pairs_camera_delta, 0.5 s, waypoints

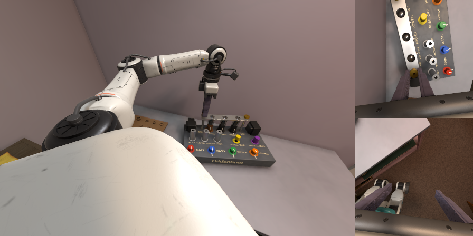R 352 311 9, 0 77 64, 47 57 -68, 128. L 138 -27 590, 0 77 64, -13 63 -76, 22. Base. Head 62 40. Camera 1337, 0 -77 -64

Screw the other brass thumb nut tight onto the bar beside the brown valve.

L: position x=+0 y=+6 z=+5 rotation rx=+0.0 ry=+1.6 rz=+1.3 grip=-22 | base forward=+0 left=+0 turn_left=+0.0
